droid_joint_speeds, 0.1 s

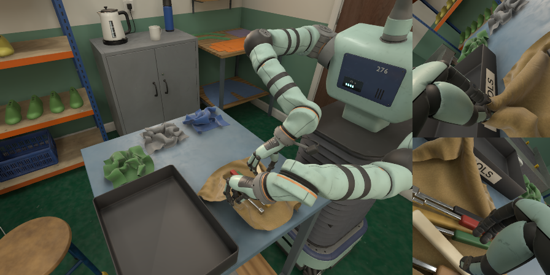R joints 107 28 -101 96 91 -96 150, 526 -8 64, 0 -1 -100, 92 -39 1, 28, tips 12 19 105, 18 60 105, 3 60 105. L joints 73 19 -16 47 91 -84 -24, 684 57 98, 7 -16 -98, -42 89 -18, 0, tips 11 -35 105, 18 -39 105, 4 -40 106. Torso joints 202. Base. Camera 935 335 576, -41 -68 -60, -85 52 -1

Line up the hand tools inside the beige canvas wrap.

[-0.11, -0.24, 0.00, -0.32, -0.01, 0.04, 0.10, 0.65, 0.000, 0.000, 0.000, 0.000, 0.000, 0.000, 0.000, 0.000, 0.000, 0.00, 0.00, 0.00, 0.00, 0.00, 0.00, 0.01, 1.00, 0.000, 0.000, 0.000, 0.000, 0.000, 0.000, 0.000, 0.000, 0.000, 0.000, 0.000, 0.000, 0.00]
